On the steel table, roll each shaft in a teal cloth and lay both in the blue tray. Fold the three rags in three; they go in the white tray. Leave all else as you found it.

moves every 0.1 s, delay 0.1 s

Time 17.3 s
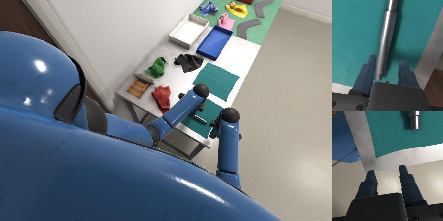C564 R564701313500600500555500584040e555651233 L538704344500600500445500416040e480648290 E530564

R481504514 L482499497
R482505513 L481500497
R485506511 L483500497
R487508509 L485502496
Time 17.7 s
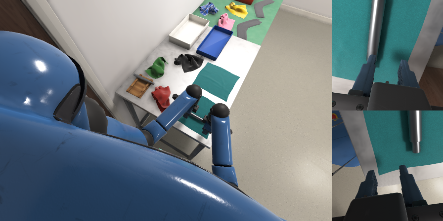C564 R555703319500600500555500584040e554650238 L530704343500600500445500416040e475650287 E530564

R489513508 L486509496
R490517506 L486516496
R492518505 L488518495
R494515504 L491517496
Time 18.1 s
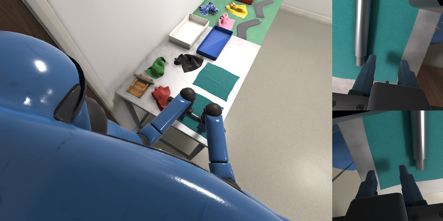C564 R551708321500600500555500584040e553649242 L525708341500600499445500416040e470651283 E530564

R497508502 L494510498
R499502500 L498503499
R500500500
hold
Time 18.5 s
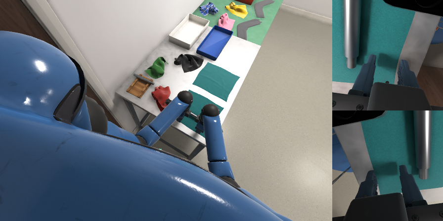C564 R549713322500600500555500584040e552649243 L522713340500600499445500416040e468652281 E530564

R500500500
R500501500 L501501501
R500503500 L501503502
R500504501 L501504502
R500505501 L501505502
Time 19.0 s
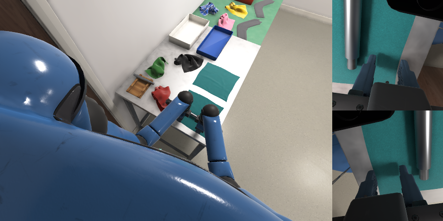C564 R549713323500600500555500584040e552649243 L522713341500600500445500416040e469652282 E530564

R500505500 L502504502501500501500
R500503500 L502503501
R500501500 L500502500500500500500
hold
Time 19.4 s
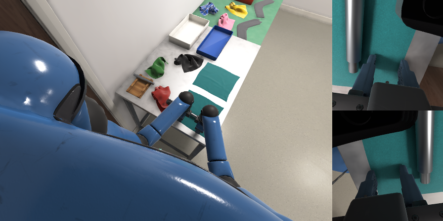C564 R549715323500600500555500584040e552649243 L523715341499600500445500416040e470651282 E530564

hold
hold
L500500500
L500501500
R500501499 L500502500
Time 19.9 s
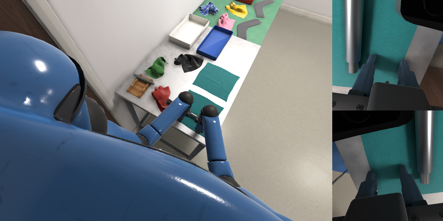C564 R549715323500600500555500584040e552649243 L523715341500600500445500416040e470651282 E530564

L500503500
R500500500 L500503500
L500503500
hold
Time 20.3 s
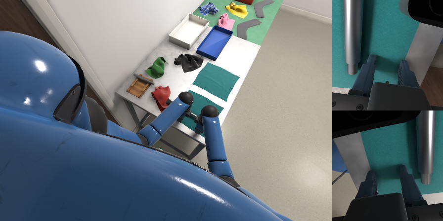C564 R549716323500600500555500584040e552649244 L523716342500600500445500416040e470651283 E530564

hold
hold
R500502500
hold
R500502500
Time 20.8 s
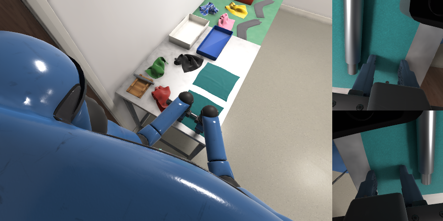C564 R549716323500600500555500584040e552649244 L523716342500600500445500416040e470651283 E530564

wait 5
R501501501500500500494 L500503500500500500495
R501502502500500500490 L501503501500500500490
R502502502
R502502502500500500490 L501503502500500500490
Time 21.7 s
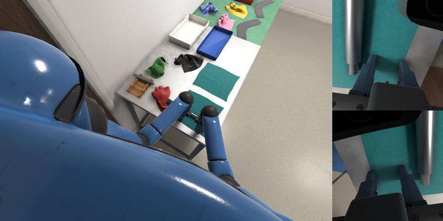C564 R550716324500600500555500584040e552649244 L523716342500600500445500416032e470651283 E530564

R502502503 L501503502500500500496
R501502502500500500490 L501503502500500500490
R501502502500500500490 L501503502500500500495
R502502502500500500490 L501503502500500500497
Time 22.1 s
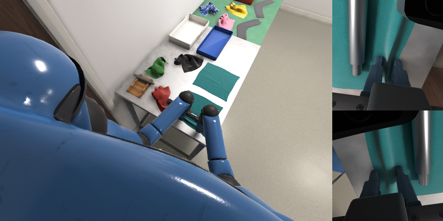C564 R550716324500600500555500584030e552649245 L524716343500600500445500416019e471651284 E530564

R502502503 L501503502
R501502502500500500490 L501503503500500500493
R501502502500500499490 L501503503
R502502502500500499497 L501503502500500500491
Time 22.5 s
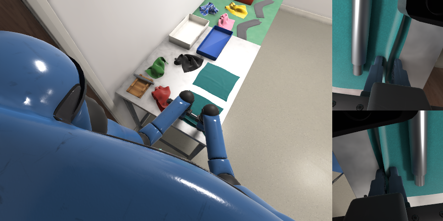C564 R551716325500600500555500584010e553648246 L524716344500600500445500416013e471651285 E530564

R502502502 L501503501
R502502502500500500497 L501503501500500500497
R501502502 L501503502
R501502502 L501503502500500500495
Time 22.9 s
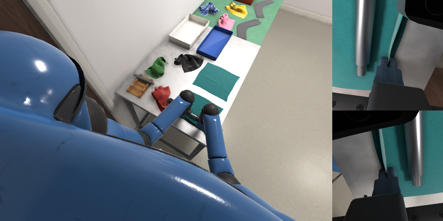C564 R551716326500600500555500584002e553648246 L525716344500600500445500416004e472651285 E530564

R502502502 L501503502
R502502502 L501503502
hold
L501503501
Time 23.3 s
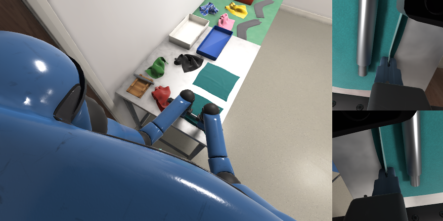C564 R552716326500600500555500584002e553648247 L525716345500600500445500416002e472651286 E530564

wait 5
R501499502 L501500501
R502496503500499500500 L501496502
R503492505 L502492503
R503490505 L502490504
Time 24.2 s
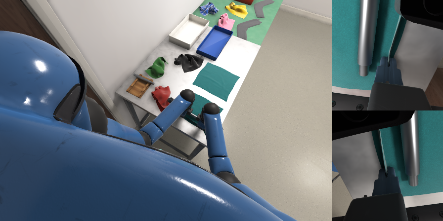C564 R552715326500600500554500584002e553648247 L525715345500600500445500416002e472651286 E530564

R503490504 L502491503
R503490504 L503491504
R503491505 L503491505
R504492506 L503492506
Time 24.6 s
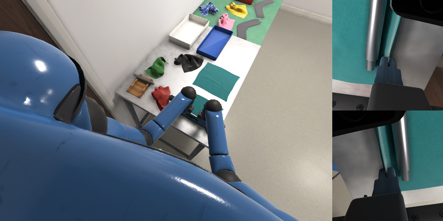C564 R553712328500600500554500584002e553647249 L526712346500600500445500416002e473650287 E530564

R505493507 L505493507
R505495507 L505494507
R504497507 L504497507
R504499507 L505499507
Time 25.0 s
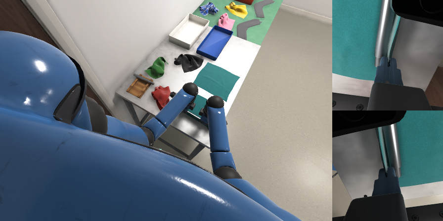C564 R555708331500600500554500584002e554646252 L528708349500600500445500416002e476649290 E530564

R505500508 L505500508
R506500509 L505500508
R506500508 L506500509
R506501508 L506501509
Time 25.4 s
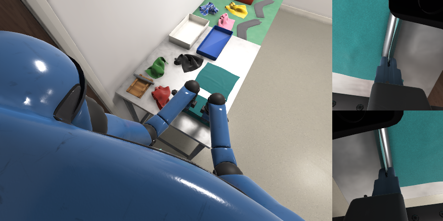C564 R557708335500600500554500584002e554644255 L530708353500600500445500416002e478648293 E530564

R506503509 L506503509
R505504508 L505504508
R504504507 L504504507
R504504506 L504503506
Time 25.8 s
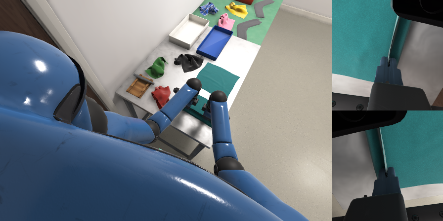C564 R560709339500600500554500584002e555642260 L533709357500600500445500416002e481646297 E530564

L502502503
hold
L500500500
hold
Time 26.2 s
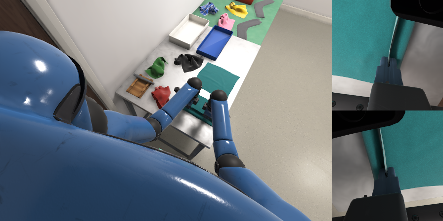C564 R561710341500600500554500584002e556641261 L534711359500600500445500416002e482645298 E530564

R500500500500500501514 L500500500500500500515
R501500501500500501506 L501500501500500500506
R502500502500500500512 L502500503500500500512
R502500503 L502500504
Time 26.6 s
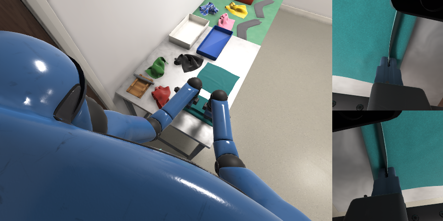C564 R561710341500600500554500584010e556641262 L534711359500600500445500416002e483645298 E530564

R502500503500501500507 L502499504501500500516
R502499503 L503500503
R502499504500500500507 L503500503500500500510
R503499504 L503499504
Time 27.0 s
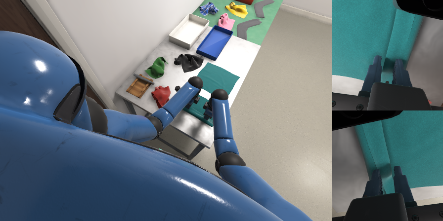C564 R562710342500600500555500584023e556640263 L535710361500600500445500416023e484644300 E530564

R503500504500500500506 L503499505500499500506
R503499505 L503499505
R503498505500500500506 L503498505500500500506
R504497505 L503497505
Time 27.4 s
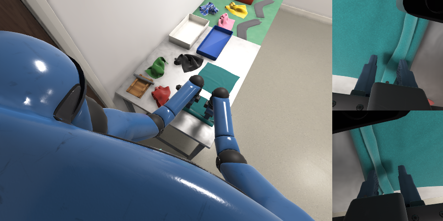C564 R563710344500600500555500584036e557639265 L536710362500600500446500416036e485643302 E530564

R504496506500500500503 L503496505500500500503
R503497505 L503496504
R503498504 L503497503
R502498503
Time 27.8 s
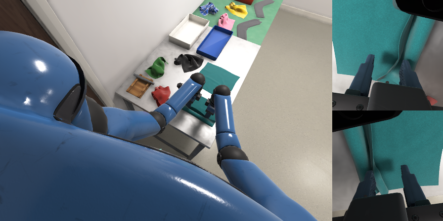C564 R565709347500600500555500584045e558637268 L538709365500600500446500416045e487642304 E530564

hold
hold
hold
hold
R497499496501500499500 L498499497501500499500
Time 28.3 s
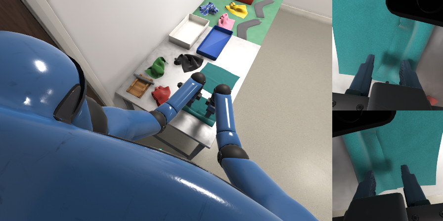C564 R565709347500600500555500584045e558637269 L538709365500600500446500416045e487642304 E530564

R495498494 L496498493502501499500
R493497492502500499500 L495498489502501498500
R491497491503500498500 L495498488503500498500
R491498491503500497500 L494498488503500498500
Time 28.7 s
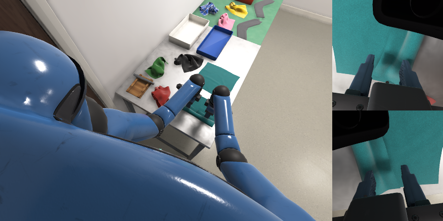C564 R564708345501600502555498584045e557639265 L537708362502600502445503416045e484644300 E530564

R492499491503500498500 L495499489503500498500
R491501491504500498500 L495501490503500498500
R491502491504500497500 L496502490504500498500
R492504492503500498500 L497503490504500497500
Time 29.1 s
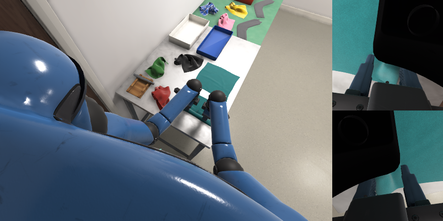C564 R560707342504600506555492583045e554644257 L535708358504600507445508417045e479648294 E530564

R493505493503500498500 L497505492503500498500
R496507496 L498508496501500499500
R499510499 L500510499
R501512500 L500512500500500500500
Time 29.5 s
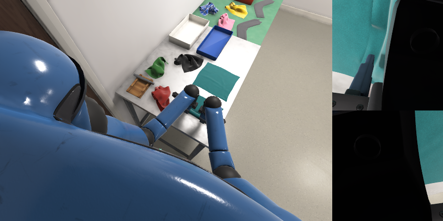C564 R557709338508599511554486583045e553646252 L534709355507599512446514417045e476649289 E530564

R501512500 L500511501
R500507500 L500507500
hold
hold
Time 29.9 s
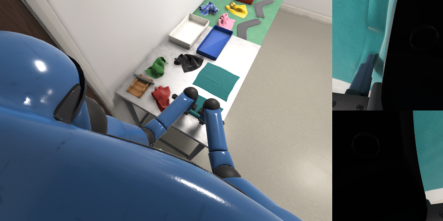C564 R557715338508599511554487583045e553646252 L534715354508599512446514417045e475649289 E530564

hold
R500500500500500500495 L500500500500500500495
L500500500
R500500501500500500495 L500500500500500500495
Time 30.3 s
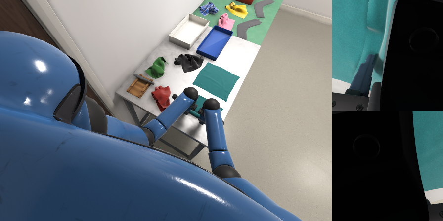C564 R557714338508599511554486583045e553646252 L534715355508599512446514417045e476649289 E530564

L500500500500500500495
R500499500501500500495 L500500499500500500495
R500500500 L500499499500500500495
R500501499500500500495 L500500500500500500495
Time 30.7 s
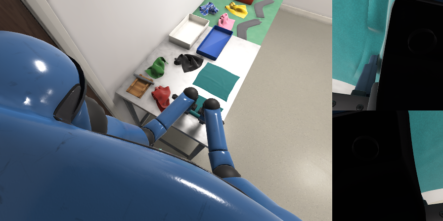C564 R557714338508599512554486583040e553646252 L534715354508599512446514417035e476649289 E530564

L500500500500500500495
R500500500500500500495 L500500500500500500495
L500500500500500500495
R500500500500500500495 L500500500500500500495
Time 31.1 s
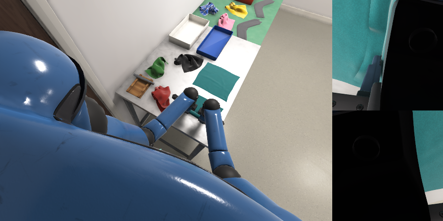C564 R557715338508599512554486583030e553646252 L534715354508599512446514417025e476649289 E530564

hold
R500500500500500500495 L500500500500500500495
hold
R500500500500500500495 L500500500500499500504
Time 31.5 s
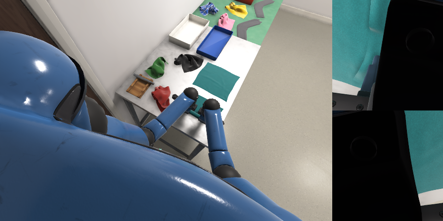C564 R557715339508599512554486583024e553646252 L534715354507599512445514417024e476649289 E530564

hold
R500500500500500500504
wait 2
R501499501497499501500 L501498501498500501500
R501497502495499503500 L501496502496500503500
R502496503494500504500 L502495503494500504500
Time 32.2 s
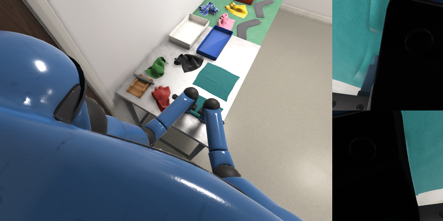C564 R557715339507599512554486583024e553645254 L534715354507599511446513417024e476649290 E530564

R502495503493500505500 L502495503493500504500
R502495503492499505500 L502495503493500504500
R502496503492499505500 L502495503493500505500
R502497503492500505500 L502496503493500505500
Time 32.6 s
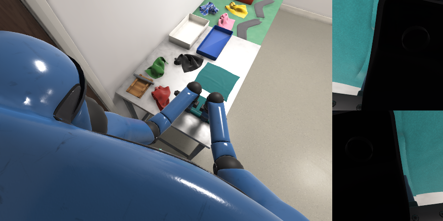C564 R558713340500600500554500584024e555641261 L534713355500600500445500416024e481646296 E530564

R503498503493500505500 L502498503492500505500
R503499503493500505500 L503499503492500505500
R503500504493500504500 L503499504493500505500
R502500504494500504500 L502500504494500504500
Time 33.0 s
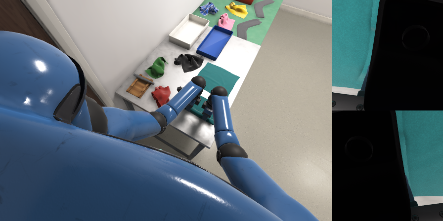C564 R559713341493599490554513583024e558635271 L536713357493599489446487417024e489641305 E530564

R502500503495500503500 L502500503496500503500
R501502502497500502500 L501501502497500501500
R501503502498500501500 L501502501498500501500
L500502500
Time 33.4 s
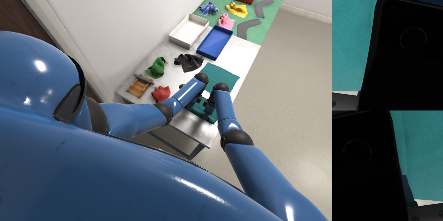C564 R560714343487597480553524582024e560627281 L536713358488597481447477419024e493636311 E530564

hold
hold
hold
L500499500
R500500500500500500514 L500500500500500500515
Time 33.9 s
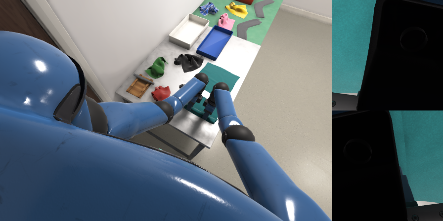C564 R560714343487597479553525581024e560624283 L537714359487597480447476419024e495635312 E530564

R500500499501500500508 L500499500500500500508
R500499499501500500515 L500499499500500500515
L500498499
R500498500500500500516
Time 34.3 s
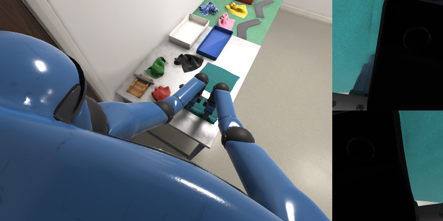C564 R560714343487597480553524582024e560626282 L537714359487597480447476419038e495635312 E530564

R502495500501500500500 L500496500
R504491499502500499500 L501491501501500499508
R507483498504500497500 L502484502504500497500
R509476497506500496500 L502479503506500496500
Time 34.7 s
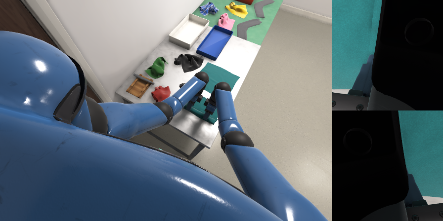C564 R561712343488597482553522582040e560628279 L537712359487597480447477418040e494635311 E530564

R511478495505500497500 L501482502506500496500
R512485494504501497500 L501488501506501496500
R512491493503501497500 L502494501507502496505
R512493491503500498500 L502498501507504495500
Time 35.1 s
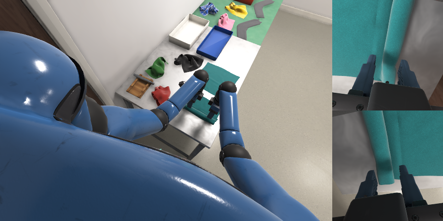C564 R566703342493599490554513583040e560636270 L538705360494599490445488417040e490640306 E530564

R513494490503499498500 L502499500507506495500
R514495488502500498500 L503498499508508495504
R514495486502500499500 L503497498508510495500
R514496485502500499500 L503498497509511495505
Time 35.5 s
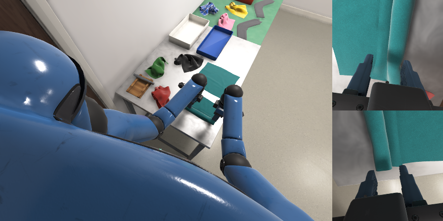C564 R573700336496600494554507584040e561641262 L539704360502600503436504423049e485644300 E530564

R514497484502500498500 L503499497510512495500
R515496484502500498500 L503499498510513495505
R514496484 L503498498511514496500
R514497484501500499500 L504498497511514497504
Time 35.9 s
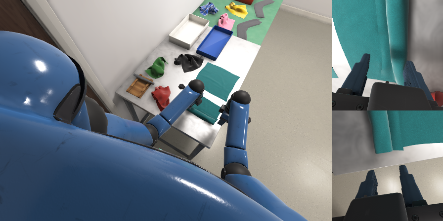C564 R578699331498600497554503584040e561645254 L540703359510598515425517436059e479648292 E530564

R513498484502500499500 L504498497511514497500
R512498485 L504498498512514497504
R511498486501500499500 L504499498512513498500
R510498487 L503499498512513499503
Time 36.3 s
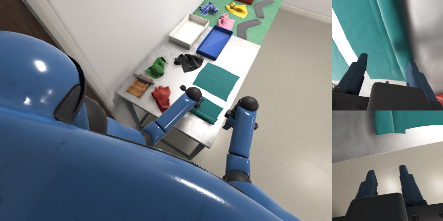C564 R585697323499600500555501584040e562647248 L542702358520593531413532461067e474650285 E530564

R508498489 L503498499512512499500
R507498490 L504499499512511499503
R506498490 L505499499512511499500
R506498491 L504499499512510500500
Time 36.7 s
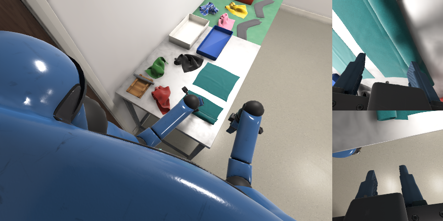C564 R588697318500600500554500584040e562648243 L544702358527587541409537481073e469652280 E530564

R506498492 L504500499513510500500
R505498492 L504501499514511500505
R504498492 L504501499514511501500
R504498492 L505501499514510502500
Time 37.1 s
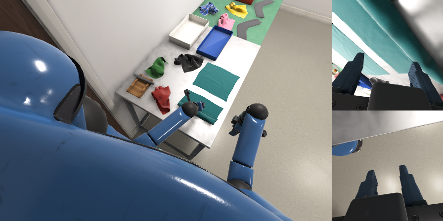C564 R591696314500600500554500584040e562649241 L546702357535576554408538507078e464652275 E530564

R504498493 L505501499515510502500
R504499493 L504503499515510502504
R503499493 L504503499515509502500
R503499493 L505502499515508503500
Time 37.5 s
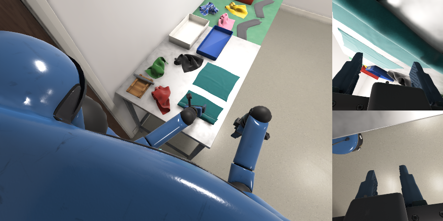C564 R593695311500600500554500584040e562650239 L548703357541566563409531527082e460653272 E530564

R503499493 L504502499515507503500
R503499494 L504502499514507503504
R503498495 L504502499513507503500
R503499495 L503502499513506503500
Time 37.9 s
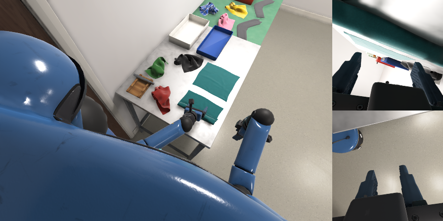C564 R594695308500600500554500584040e562650237 L550704357547551572412517545086e459653271 E530564

R502499495 L503502499512504503500
R502499495 L503502499510504503500
R502499496 L502501499509503503500
R501499497 L502500499507502502505
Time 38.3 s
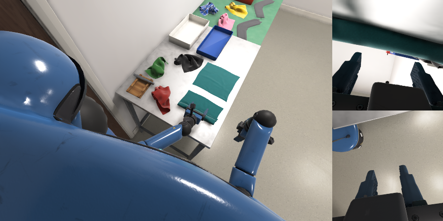C564 R595694306500600500555500584040e561650235 L551705356550541577415504553086e459653271 E530564

L501500500504502501500
L500500500
R500500500
L500499500500499500497
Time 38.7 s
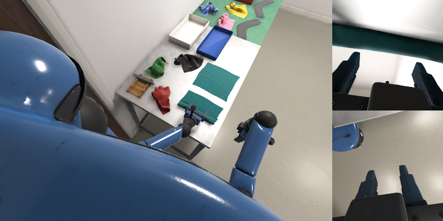C564 R596694305500600500554500584040e561651235 L552705356551537578416500555091e459653271 E530564

L500500500
L500500500500500500500
L500500500500500500507
hold
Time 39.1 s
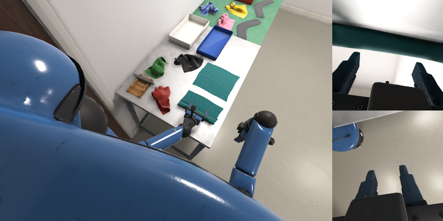C564 R596694305500600500554500584040e561651235 L552705356550537578416500554088e459653271 E530564

hold
L499501499
L498503497
L498504496500501500500
L498504497
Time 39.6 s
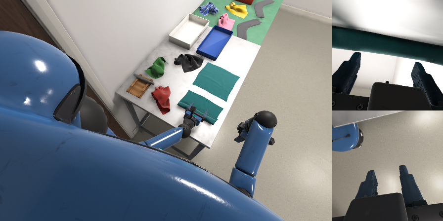C564 R596694305500600500554500584040e561651235 L551706355550537578416500554088e459653271 E530564

L497504498
L498503498
L499502498
hold
